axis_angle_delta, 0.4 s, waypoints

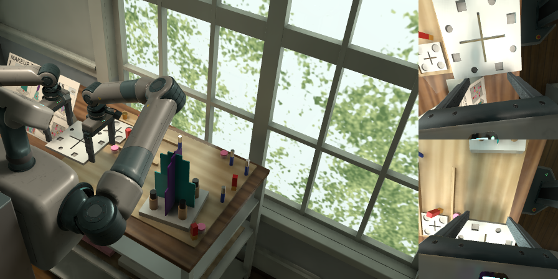R 499 148 148, 0 0 -100, -100 -2 0, 111. L 495 360 150, 0 -1 -100, -100 -2 0, 110. Base. Camera -517 -853 1372, 68 36 -64, 50 -86 5

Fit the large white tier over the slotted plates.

right position: 0.2 1.3 9.1; rotation: 0.88 -0.02 -0.47 3.0; gripper: 11.0
left position: -0.3 -1.1 8.9; rotation: -0.88 -0.04 -0.47 2.4
base: 0.0 -0.1 0.0
